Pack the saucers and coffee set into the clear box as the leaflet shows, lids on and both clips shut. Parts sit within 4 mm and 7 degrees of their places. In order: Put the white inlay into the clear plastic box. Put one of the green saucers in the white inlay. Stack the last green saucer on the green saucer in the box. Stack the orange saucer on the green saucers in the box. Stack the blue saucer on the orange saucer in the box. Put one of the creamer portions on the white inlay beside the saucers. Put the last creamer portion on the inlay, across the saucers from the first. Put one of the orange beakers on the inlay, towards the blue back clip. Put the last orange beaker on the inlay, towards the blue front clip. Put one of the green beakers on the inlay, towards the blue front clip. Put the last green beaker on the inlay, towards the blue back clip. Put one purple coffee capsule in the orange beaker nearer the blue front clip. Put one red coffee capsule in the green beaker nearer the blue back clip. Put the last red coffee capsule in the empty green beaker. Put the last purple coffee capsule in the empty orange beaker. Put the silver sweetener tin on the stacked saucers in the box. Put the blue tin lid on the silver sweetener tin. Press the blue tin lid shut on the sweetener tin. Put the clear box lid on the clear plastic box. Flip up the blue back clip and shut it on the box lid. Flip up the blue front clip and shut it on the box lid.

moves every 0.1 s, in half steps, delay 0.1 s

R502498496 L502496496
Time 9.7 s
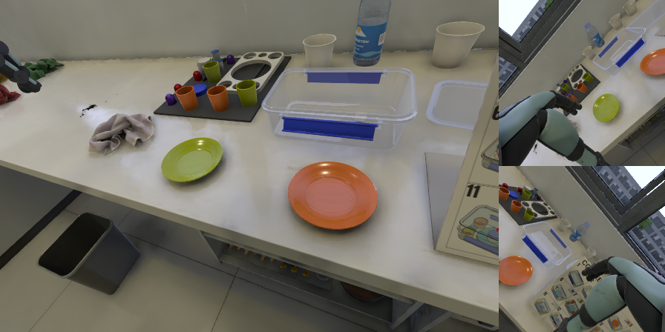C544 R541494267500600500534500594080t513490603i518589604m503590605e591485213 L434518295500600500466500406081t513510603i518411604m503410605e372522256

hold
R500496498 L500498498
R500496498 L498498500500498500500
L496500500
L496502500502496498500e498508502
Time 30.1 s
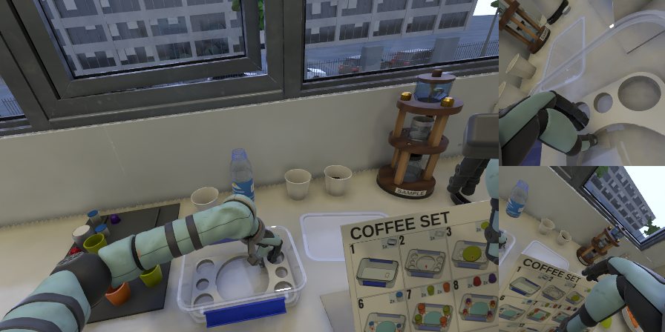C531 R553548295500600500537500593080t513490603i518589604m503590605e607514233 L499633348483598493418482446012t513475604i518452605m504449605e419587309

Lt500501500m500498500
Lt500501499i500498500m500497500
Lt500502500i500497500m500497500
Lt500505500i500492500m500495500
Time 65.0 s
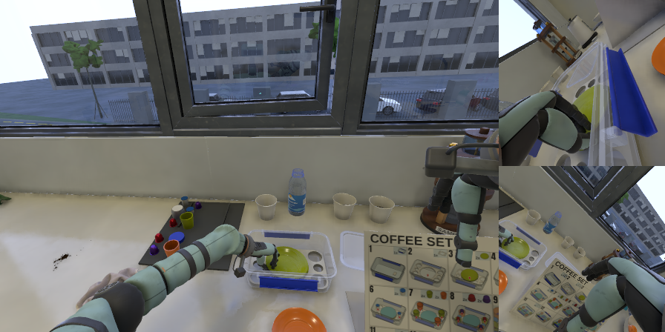C526 R558553307500600500538500592080t513490603i518589604m503590605e606512236 L508652381519598508410521462010t514476606i517455605m504453604e436599313

Lt499507499i500486500m500489501
Lm500490501
Lt499501499i501494500
hold
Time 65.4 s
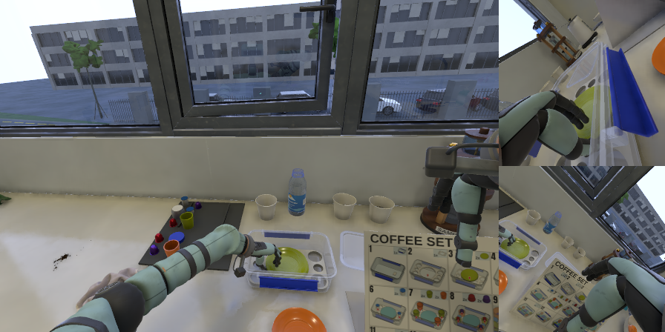C526 R558553307500600500538500592080t513490603i518589604m503590605e606512236 L508652382519598508410521462028t513482605i517441605m504441605e436599313

Lt500499500
L496486496
L488470493
L484448491
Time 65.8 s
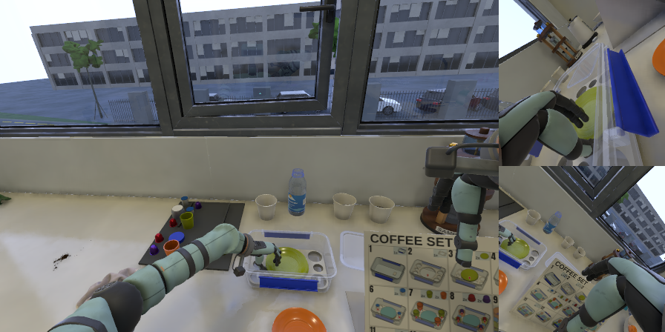C526 R558553307500600500538500592080t513490603i518589604m503590605e606512236 L507649381519598508410521462028t513481604i518441605m504441605e433598314

L488422495
L503422516
L522446549
L529470565
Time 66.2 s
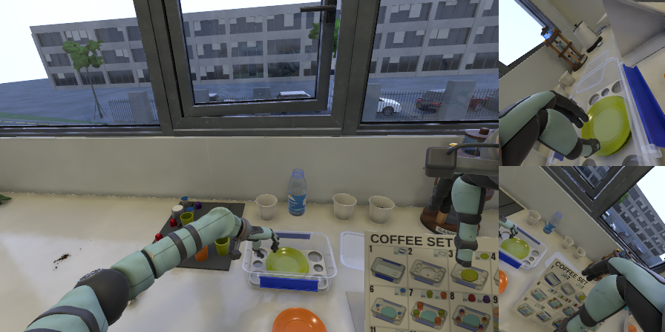C526 R558553307500600500538500592080t513490603i518589604m503590605e607512236 L508635386519598508410521462028t513481604i518441605m504441605e435591318

L526486555
L517496533
hold
L500496498
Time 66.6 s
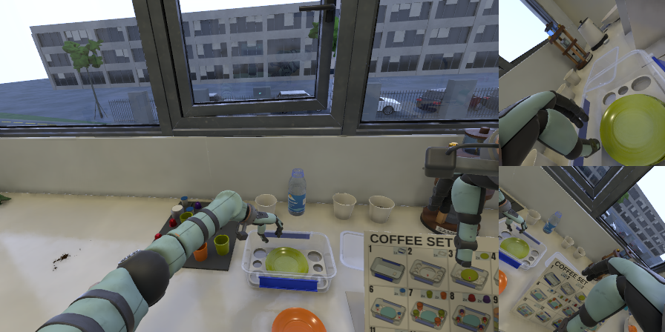C526 R558553307500600500538500592080t513490603i518589604m503590605e606512236 L511634394519598508410521462028t513481604i518441605m504441605e448586320

L498496496
hold
L499492486t500501500i500499500m500499500
L496484464
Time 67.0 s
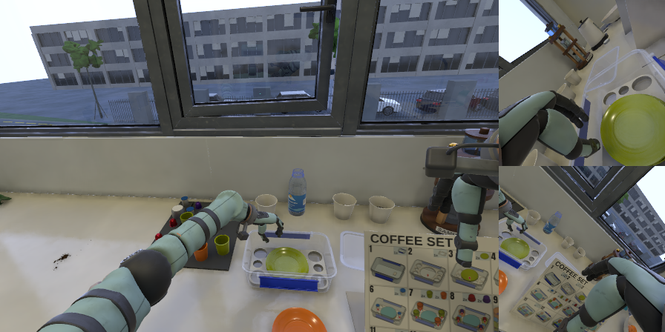C526 R558553307500600500538500592080t513490603i518589604m503590605e606512236 L511634394519598508410521462028t513481604i518441605m504441605e447587320

L491474440502498498500
L488468418e404504492
L490470404
L490476400498500498500
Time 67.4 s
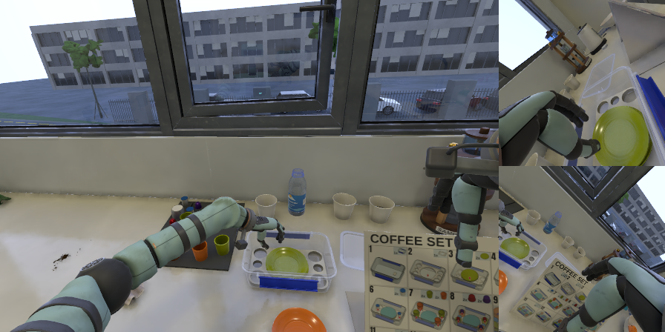C526 R558553307500600500538500592080t513490603i518589604m503590605e607512236 L510628378519598510410522461030t513482604i518440605m504440605e426588317

L490488400498500496500
L492502400
L492516402500498498500
L490528406500498498500
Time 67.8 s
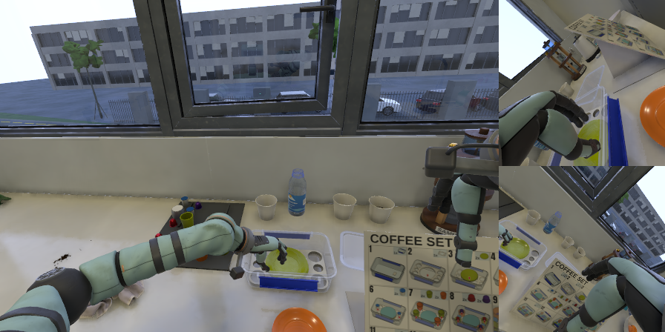C526 R558553307500600500538500592080t513490603i518589604m503590605e606512236 L509629357521597511411524460030t513482604i518440605m504440605e413589311

L490540412
L492550418500500498500
L492556420
L493558422500498498500
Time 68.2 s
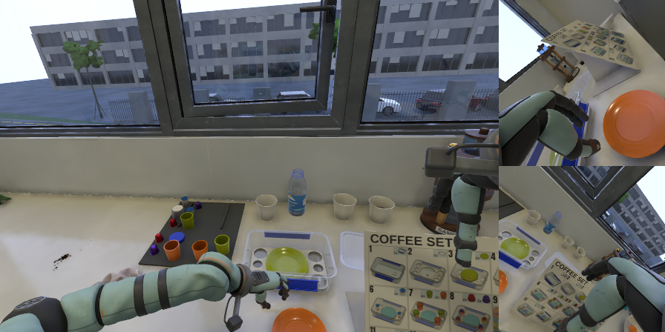C526 R558553307500600500538500592080t513490603i518589604m503590605e607512236 L508640339523597511412525460030t513482604i518440605m504440605e407599303

L493552434
L496538448
L497522468
L499508486
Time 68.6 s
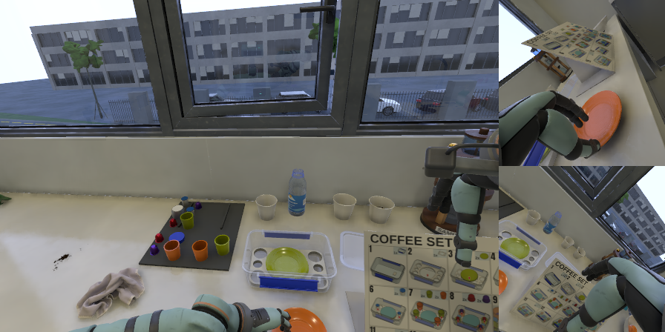C526 R558553308500600500538500592080t513490603i518589604m503590605e607512237 L507649328523597511413526459030t513482604i518440605m504440605e405607295

L500500496500500498500
hold
L500496498500500500500
L500504500
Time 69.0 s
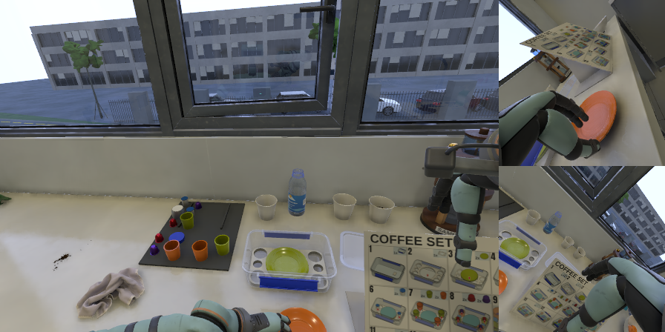C526 R558553308500600500538500592080t513490603i518589604m503590605e607512236 L507650327524597511413526459030t513482604i518440605m504440605e405608294

L502520502
L504528502
L504528504
L506522504500500502500
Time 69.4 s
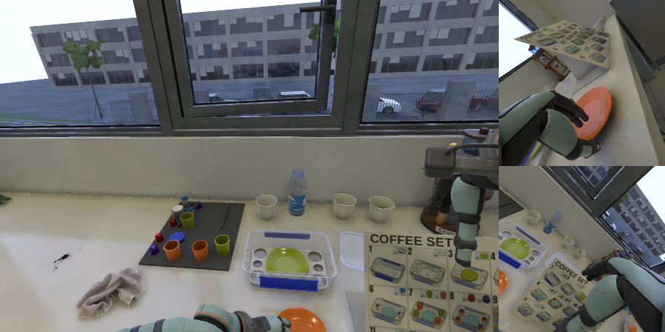C526 R558553308500600500538500592080t513490603i518589604m503590605e607512236 L508655328524597511413526459030t513482604i518440605m504440605e407610293

L510514504
L510506504
hold
hold
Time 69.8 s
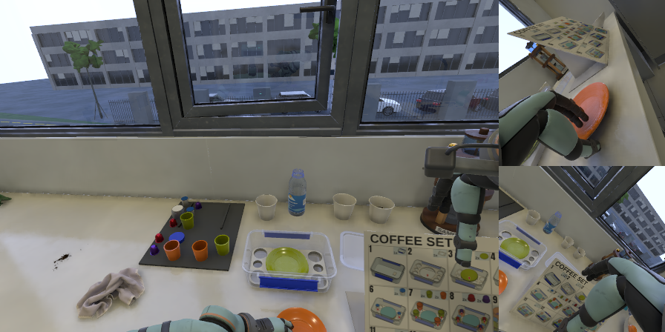C526 R558553308500600500538500592080t513490603i518589604m503590605e607512237 L509658330523597511412525459030t513483604i518440605m504440605e409611294

Lt500499500
hold
L502498498t500495500i500504500m500505500
hold
Lt500495500i500504500m500505500
L500498498t500496500i500504500m500505500
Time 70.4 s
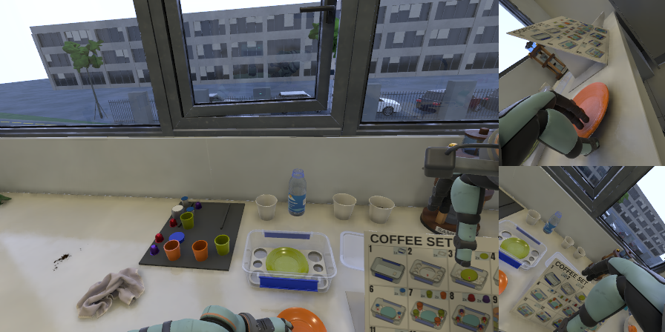C526 R558553308500600500538500592080t513490603i518589604m503590605e606512236 L509658329523597511412525459022t513478604i518443605m504444605e409611294

Lt500496500i500504500m500505500
Lt500496500i500504500m500505500
Lt499496500i500505500m500505500
Lt499496500i500505500m500505500
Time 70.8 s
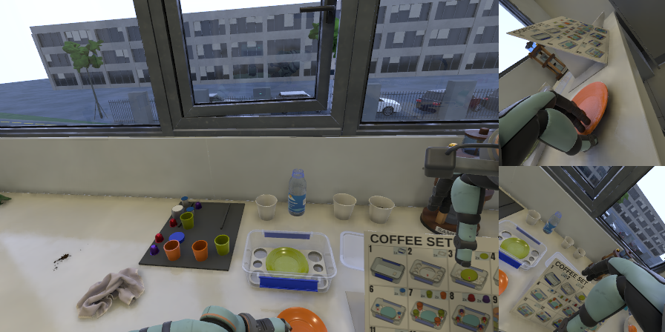C526 R558553308500600500538500592080t513490603i518589604m503590605e607512236 L509658329523597511412525459012t513474605i518448605m504450605e409611294

Lt499500500i500505500m499500500
Li500505500
Li500505500m500500499
Lt500498500i500503500m500501500
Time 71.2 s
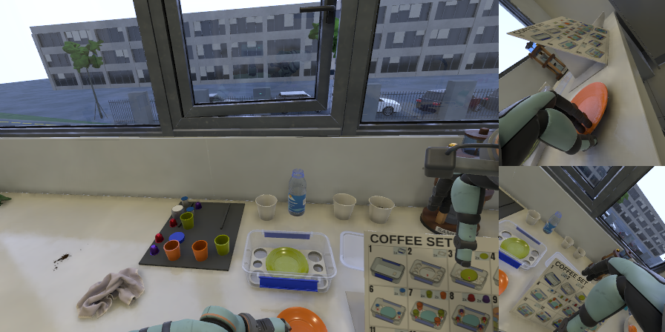C526 R558553308500600500538500592080t513490603i518589604m503590605e607512237 L509658329523597511412525459010t512475605i518453606m503450605e409611294

Lt501490498i499504498m501503499
Lt502482494i499508496m500506498
Lt503478492i499512494m500507497
Lt502479492
L502488500500500500500t502480492
L506468502m501506497
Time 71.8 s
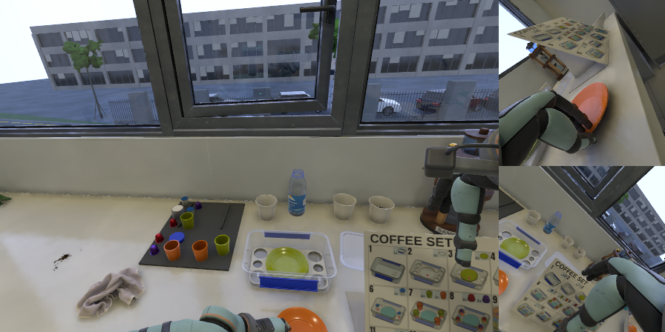C526 R558553308500600500538500592080t513490603i518589604m503590605e607512237 L509657329524597511413526459006t513472605i518455605m503452605e409611294

L510450504500500500500
L512438503
L514428503
L514420503t501486495i498512495m500505498
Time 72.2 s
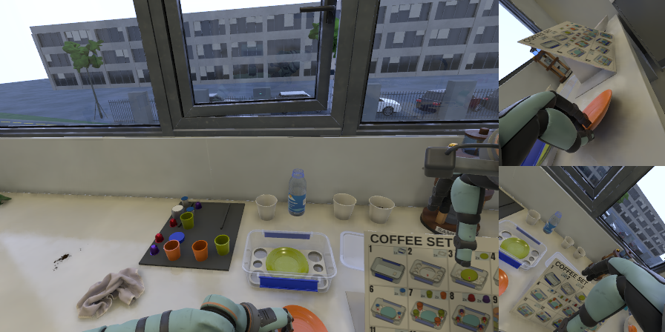C526 R558553308500600500538500592080t513490603i518589604m503590605e606512236 L512646330524596511413527459000t513466603i518456604m504454604e410607298

L514410507
L514400509
L513398517t503489496i500514494m500507498
L511398528498502500500
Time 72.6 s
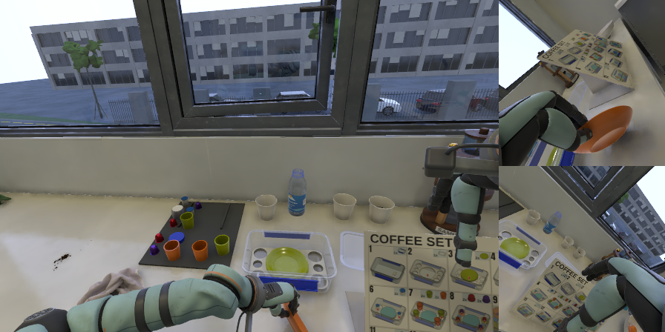C526 R558553307500600500538500592080t513490603i518589604m503590605e607512236 L515626333524597511413526459000t512464602i516455605m503454604e412596307

L508400536498502502500
L508404542500502502500
L510412556500502502500
L513426569
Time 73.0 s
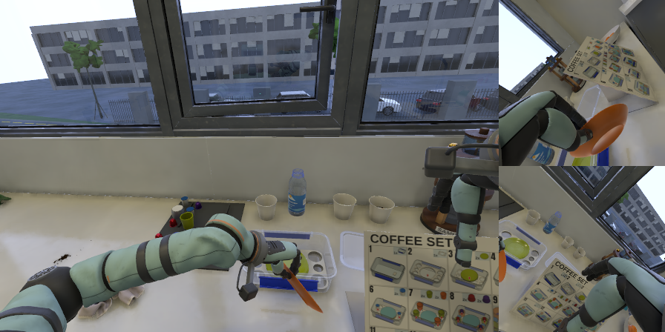C526 R558553307500600500538500592080t513490603i518589604m503590605e606512236 L516605342522597510412525460000t512465603i514456605m503456605e416582316

L514448583500502500500t503488495i502514493m501504497
L516470593500502500500e551488518
L518492597500502502500e561500515
L518510597t502488495i497511494m500507496
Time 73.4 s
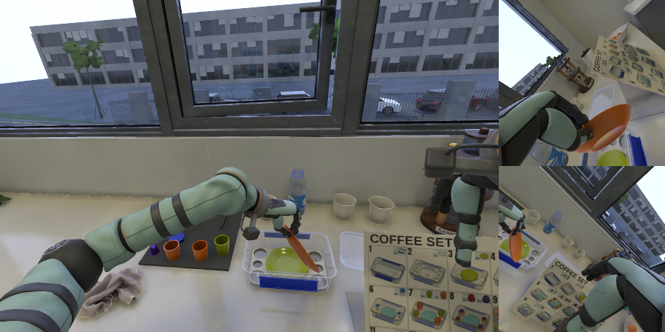C526 R558553307500600500538500592080t513490603i518589604m503590605e606512236 L519596362522597508411523461000t512466603i520458604m504454605e426577320

L516526593502500502500i496509495
L516540589502500502500
L513546575i498511494
L510542554502500502500
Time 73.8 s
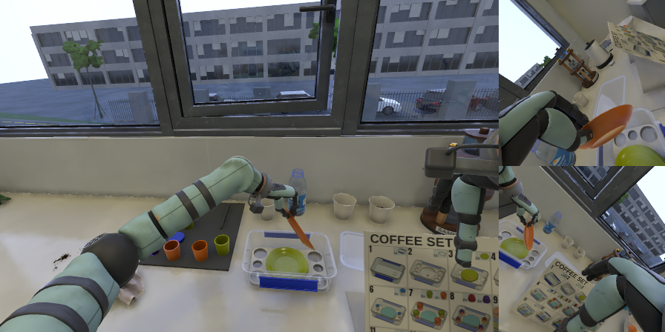C526 R558553307500600500538500592080t513490603i518589604m503590605e606512236 L522603382521598507410522462000t511466603i517457604m503455604e441578322

L505530530
Lt504488496i502514494m500505498
L498502498
hold
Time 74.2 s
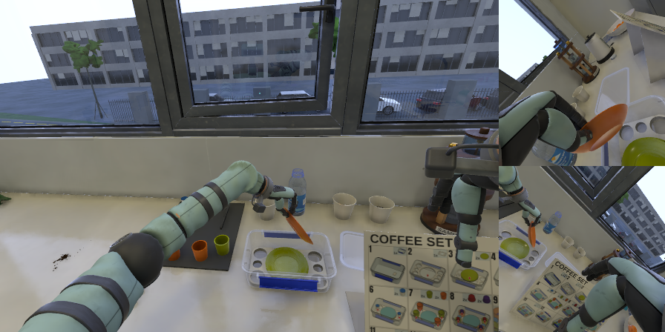C526 R558553307500600500538500592080t513490603i518589604m503590605e606512236 L522608388520598508410521463000t511466603i517457604m503455604e445578322

Lt503487495i499511495m501505497
hold
hold
L500498496t504486494i495507496m500506496
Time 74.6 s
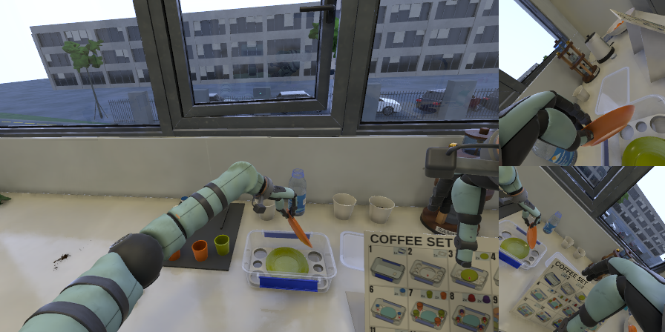C526 R558553307500600500538500592080t513490603i518589604m503590605e606512236 L522608388520598508410521463000t511467603i522460604m504454605e446579322

L498498496
hold
Lt505488495i499512494
hold
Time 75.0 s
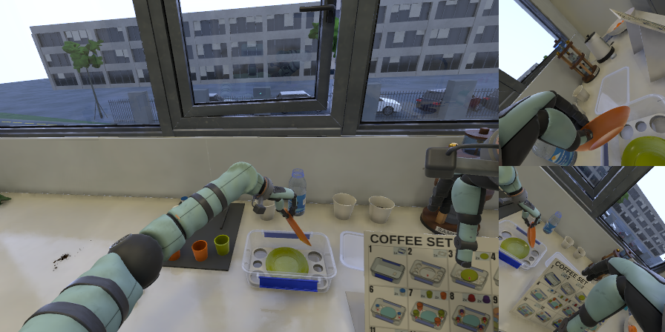C526 R558553307500600500538500592080t513490603i518589604m503590605e606512236 L522609388520598508410521463000t511465603i517456605m503455604e445579322

L500500496t505490496i499510495
L504522496t504492498i497507497m500504499
L506546496t504494499i498506498m500503499
L508560496t504496499i499506498m500502499
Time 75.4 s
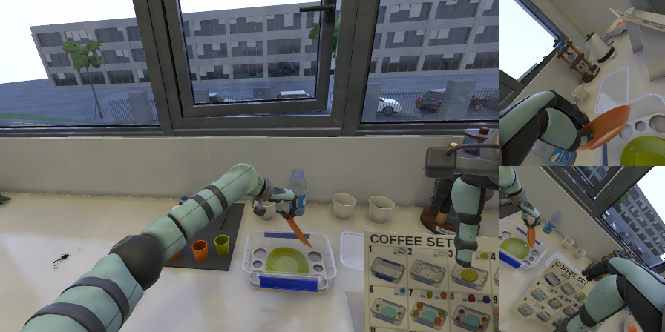C526 R558553307500600500538500592080t513490603i518589604m503590605e606512236 L523613388520598508410521463000t512467603i517457605m503455604e447581321

L506566494t503496499
L496558492500498502500t503497499i499506497m500501499
L483542489i500505498
L471532485
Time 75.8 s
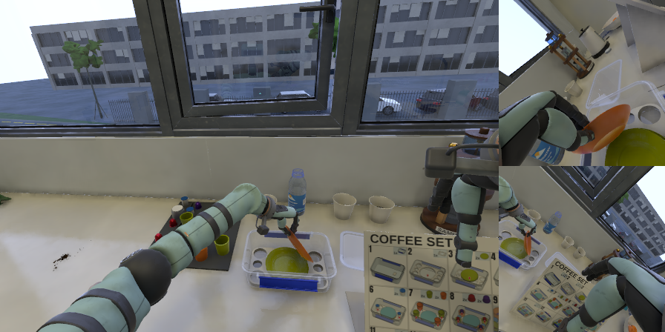C526 R558553307500600500538500592080t513490603i518589604m503590605e606512236 L523626387519598508410520462000t513468604i517457605m503455604e447588319

L463528484
L463530484t501496499m500501500
L465534488
L471538487
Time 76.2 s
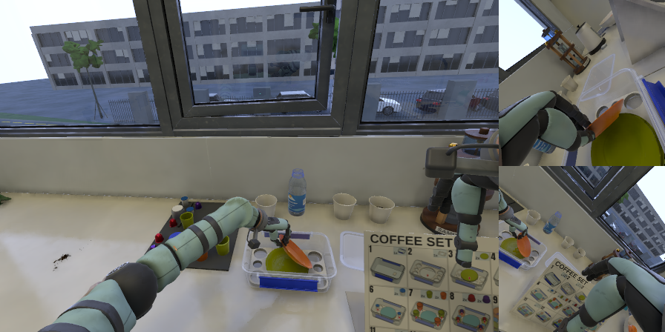C526 R558553307500600500538500592080t513490603i518589604m503590605e607512236 L516634384519598508410521462000t513469604i518458605m503455604e440593317

L473540487
L477542489t502494499
L481542489
L485540489i500503499
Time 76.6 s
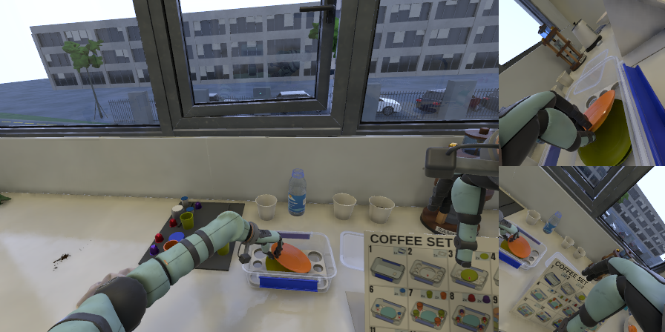C526 R558553307500600500538500592080t513490603i518589604m503590605e606512236 L511644382519598508410521462001t513471605i518458604m503456604e436599314

L490536490
L496520492
L500504496
L500498498t500491497m500500501
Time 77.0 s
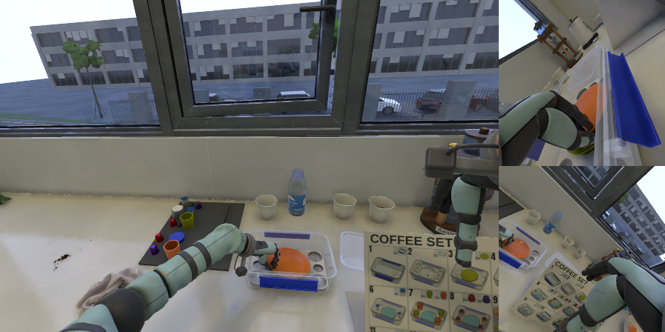C526 R558553307500600500538500592080t513490603i518589604m503590605e606512236 L509651381519598508410521462004t513473606i518457605m503455604e437601312

hold
Lt500493498i499502499
Lt500497500i500501500m500500499
Lt500501500i500499500m500500499
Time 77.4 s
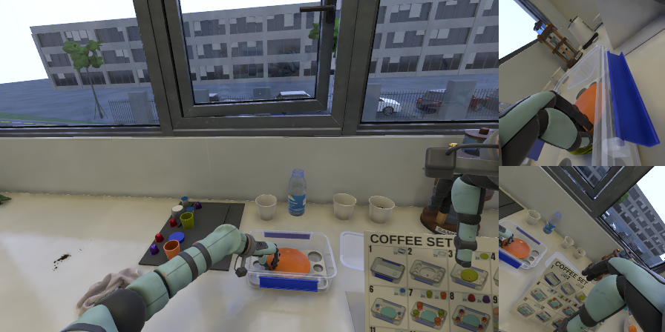C526 R558553307500600500538500592080t513490603i518589604m503590605e606512236 L509651381519598508410521462004t513473605i518457605m503455605e437601312

Lt500501500m500499499
Lt500502500i500498500m500498500
Lt500502500i500497500m500497500
Lt500504499i500492500m500494500
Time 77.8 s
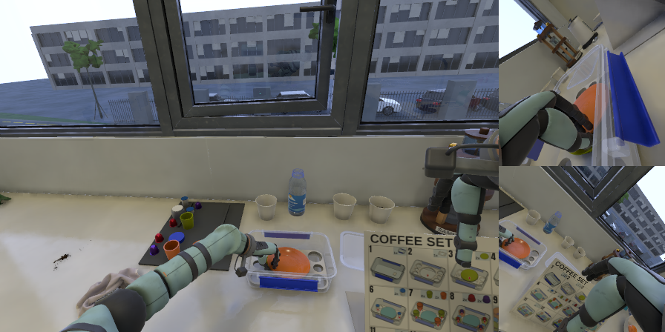C526 R558553307500600500538500592080t513490603i518589604m503590605e606512236 L509651381519598508410521462008t513475606i518456605m503453604e437601312

Lt500507499i500487501m500489501
Li500487501m500489501
Lt500503499
Li500496500
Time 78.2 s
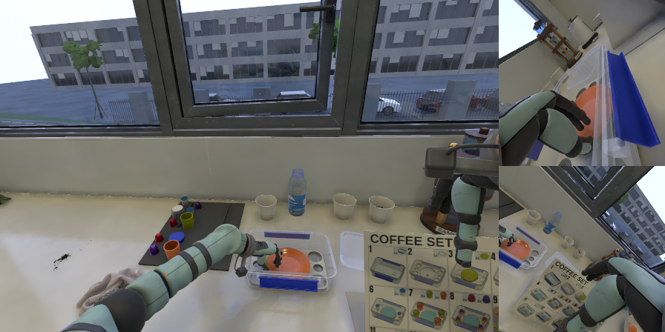C526 R558553307500600500538500592080t513490603i518589604m503590605e606512236 L509651381519598508410520462026t513482605i518443606m503442605e437601312

hold
L498492496
L492480494
L484462493
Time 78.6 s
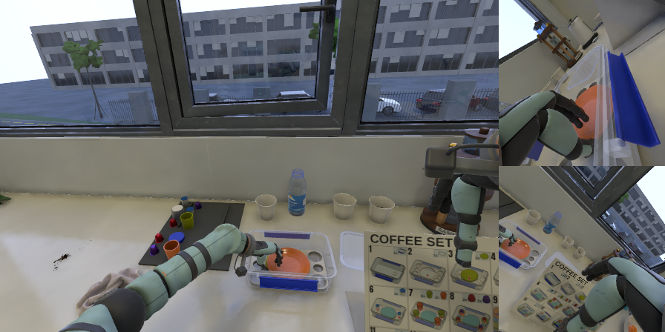C526 R558553307500600500538500592080t513490603i518589604m503590605e606512236 L508649380519598508410520462028t513481604i518441606m503441605e435601312

L486436495
L492420504
L500438536
L505466568
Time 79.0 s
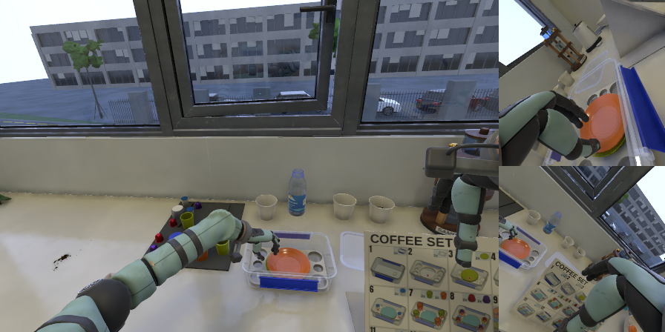C526 R558553307500600500538500592080t513490603i518589604m503590605e607512236 L506636384519598508410521462028t513481604i518441606m503441605e433595315

L507484568
L506494550
L503496524502500500500
hold
